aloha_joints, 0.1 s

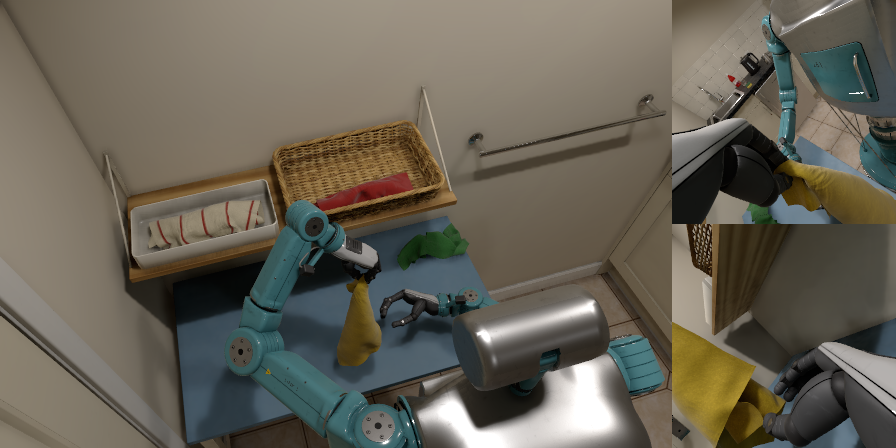R joints 26 16 -45 80 119 -39 -7, 414 76 158, -42 91 -5, 91 42 0, 25, tips 15 29 124, 21 66 125, 4 70 125. L joints 82 40 -44 99 114 -103 -40, 405 167 414, -1 0 -100, 28 96 0, 0, tips 12 -51 120, 20 -53 124, 4 -57 124. Torso joints 352. Base. Camera -164 346 1386, 60 -14 -79, -27 -96 -3
[1.439, 0.704, -0.767, 1.733, 1.998, -1.789, -0.691, 0.00, 0.012, -0.051, 0.120, 0.020, -0.053, 0.124, 0.004, -0.057, 0.124, 0.459, 0.286, -0.786, 1.397, 2.073, -0.685, -0.119, 0.26, 0.015, 0.029, 0.124, 0.021, 0.066, 0.125, 0.004, 0.070, 0.125, 0.352, 0.000, 0.000, 0.000]

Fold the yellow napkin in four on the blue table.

[1.439, 0.703, -0.767, 1.733, 1.999, -1.789, -0.691, 0.00, 0.020, -0.073, 0.106, 0.020, -0.033, 0.113, 0.005, -0.047, 0.119, 0.473, 0.250, -0.792, 1.360, 2.073, -0.702, -0.129, 0.32, 0.015, 0.024, 0.125, 0.021, 0.069, 0.126, 0.004, 0.070, 0.125, 0.352, 0.000, 0.000, 0.000]
